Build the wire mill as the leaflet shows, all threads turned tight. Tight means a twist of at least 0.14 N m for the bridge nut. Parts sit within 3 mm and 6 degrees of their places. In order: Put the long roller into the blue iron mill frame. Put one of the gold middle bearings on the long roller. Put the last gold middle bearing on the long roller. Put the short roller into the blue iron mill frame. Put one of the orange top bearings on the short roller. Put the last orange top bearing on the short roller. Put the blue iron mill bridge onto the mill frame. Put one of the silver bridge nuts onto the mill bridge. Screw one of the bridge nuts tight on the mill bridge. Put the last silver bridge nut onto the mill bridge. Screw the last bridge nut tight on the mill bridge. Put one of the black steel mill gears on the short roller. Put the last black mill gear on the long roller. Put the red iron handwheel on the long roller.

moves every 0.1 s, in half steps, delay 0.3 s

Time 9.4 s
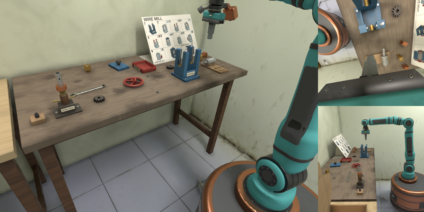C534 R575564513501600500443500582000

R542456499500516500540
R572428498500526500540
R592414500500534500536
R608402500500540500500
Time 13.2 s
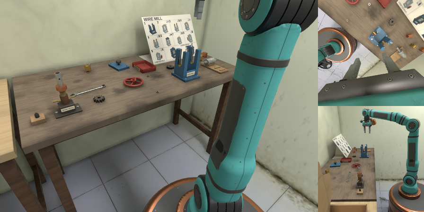C534 R539532476501600502499498600064

B486571502
B485570502
B486567501
B486564501
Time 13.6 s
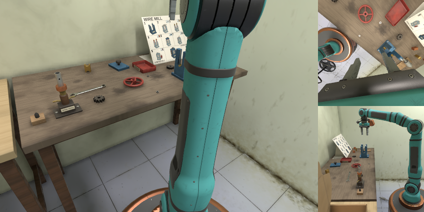C534 R510535467501600500499500600064

B487561501
B487557501
B489553501
B490548500
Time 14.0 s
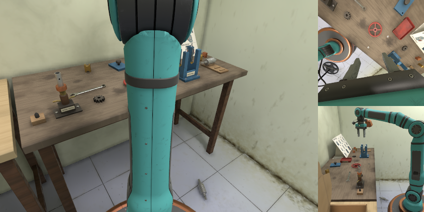C534 R484534456501600500499500600064

B491542500
B491536500
B493530501
B495525500
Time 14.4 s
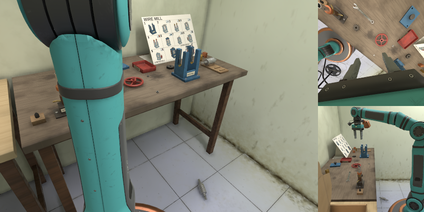C534 R464534447501600500499500600064

B496518500
B497512500
hold
hold
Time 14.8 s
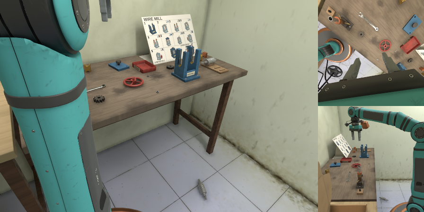C534 R452534443501600500499500600064

hold
hold
hold
R515508476
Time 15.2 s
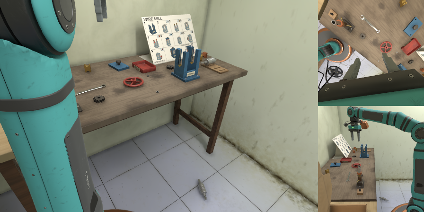C534 R451534442501600500499500600064

R533522453
R556540425
R570554405
R582566390
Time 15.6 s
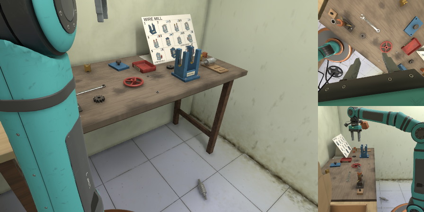C534 R452536439501600500498500600064

R588574382
R596586384
R600596394
R604608412
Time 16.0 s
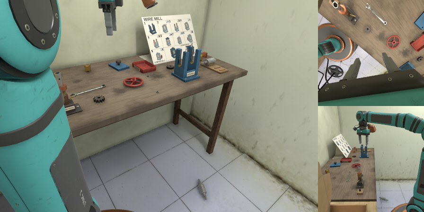C534 R465546423500600500499500600064

R607618430
R607626446
R609632460
R609634470
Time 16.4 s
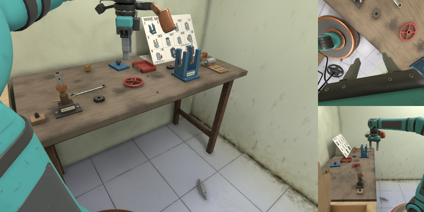C534 R481563408500600500499500600064

R610636480
R608638488
R608640494
R608642500
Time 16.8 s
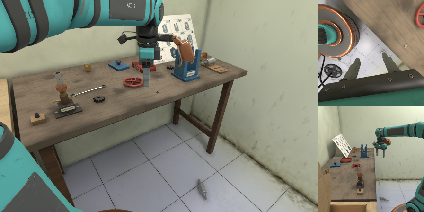C534 R499584403500600500498500600064

R606642504
R606642508
R604642510
R604642514
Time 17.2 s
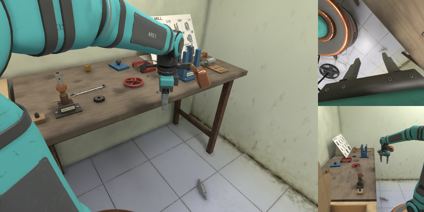C534 R516607402500600500498500600064

R604642518
R602642520
R602644522
R601644524
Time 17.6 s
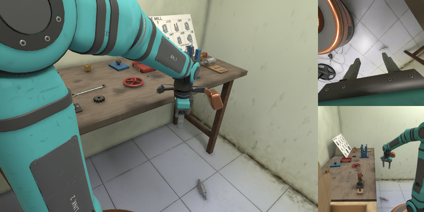C534 R533630404500600500499500600064

R601644526500502498500
R599646526500514498500
R599646528500530498500
R597648530502546498500
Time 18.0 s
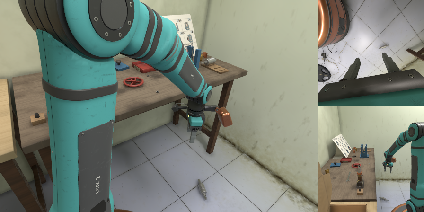C534 R549654408500600500499500600064

R595646534502556498500
R593648536502562498500
R591648538500564498500
R587650542500564498500
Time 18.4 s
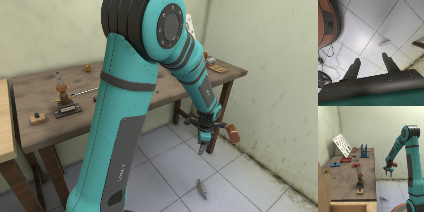C534 R564677412500600500519500598064

R583650546500564500500
R577650552500564500500
R571650559500564500500
R561650567500564498500
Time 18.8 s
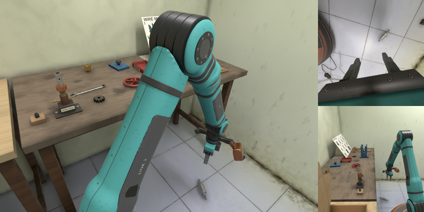C534 R578702419500600500552500585064

R550650575502564498500
R540648581502562498500
R532646581502562498500
R526640573502558500500
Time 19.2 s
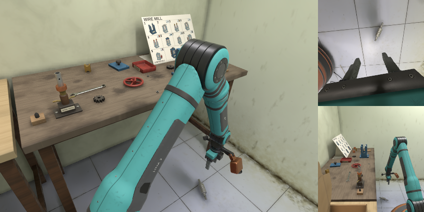C534 R589726429500600499579501561064

R519632562502552500500
R515618544502544500500
R509602530500534498500
R506584518500524498500
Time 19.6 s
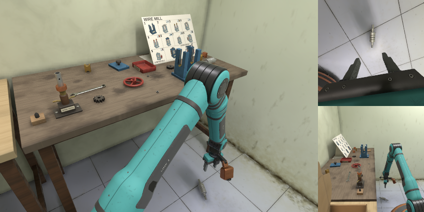C534 R594750441500600500595500532064

R502566508500514500500
R500540504
R500520500
hold
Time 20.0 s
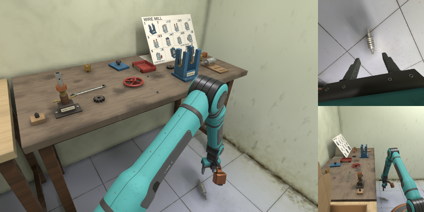C534 R595765445500600500599500516064

hold
hold
hold
R498524500
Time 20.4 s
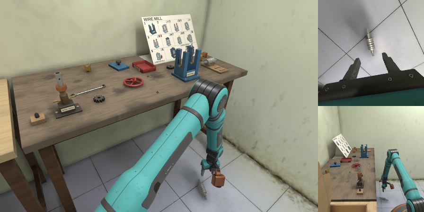C534 R595768445500600500599500515064

R496554500
R494594500500500498500
R494614502
R494620500
R496612500
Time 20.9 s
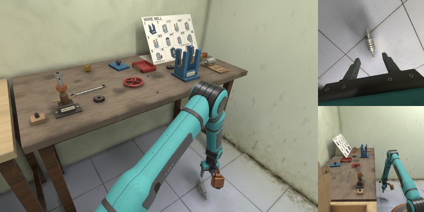C534 R595775445500600500599500515064

R498592500
R498574500
R500546500
hold
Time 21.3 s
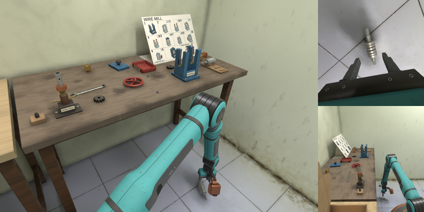C534 R594794445500600499599500515064

R500504500
hold
hold
hold
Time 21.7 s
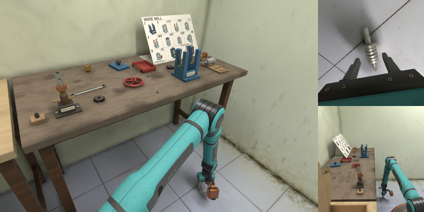C534 R594801445501600500599500515064

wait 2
R500514500502500500500
R502532502
R500546500
R500546500
R500540498
R500532500
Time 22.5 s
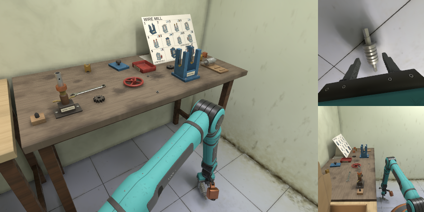C534 R594804446500600500599500515064

R500520502
hold
hold
R500496500500500500460
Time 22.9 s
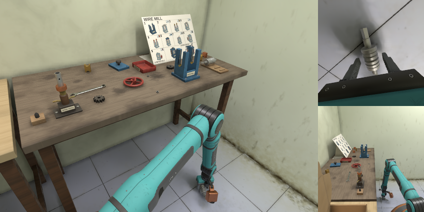C534 R594810446500600500599500515064

R500496500500500500460
R500496500500500500460
R500496498500500500460
R500496498500500500490
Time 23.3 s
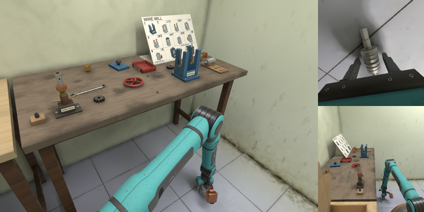C534 R594812446500600500599500515051

R500496498500500500490
R500496500500500500490
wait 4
R500466500500498500500
R500432500500494500500
R502386502500480500500
R502348502500466500500
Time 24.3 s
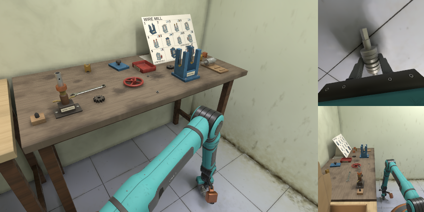C534 R594812446500600500599500515042

R500322502500450500500
R498306502502442500500
R498300502500436500500
R498296502500434498500
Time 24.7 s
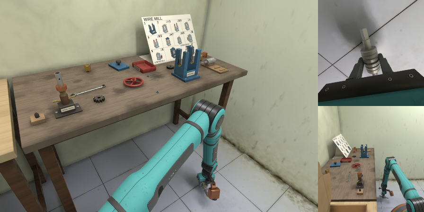C534 R594795446500600500596500527042

R496296504500432498500
R494296504500432500500
R494296506500432500500
R494296506500432500500
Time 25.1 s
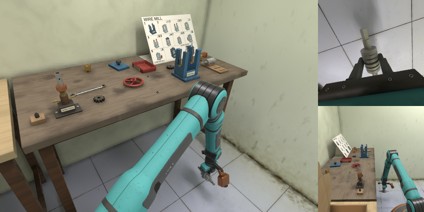C534 R594765446500600500581500558042

R494294508500432500500
R492296508500432500500
R490296510500434500500
R488296512502434500500
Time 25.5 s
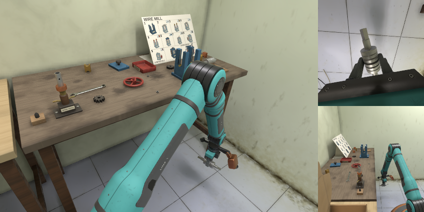C534 R593734447500600500554500584042

R488296514502434500500
R486296514502432500500
R484296516500432498500
R482296518500432498500
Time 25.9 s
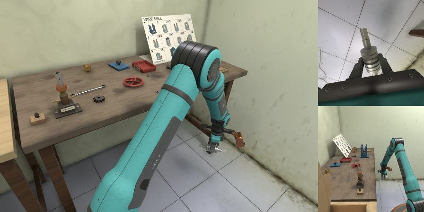C534 R591702449500600500519500598042

R482296520500432498500
R478298522500434500500
R479298524502436500500
R475298527502442500500
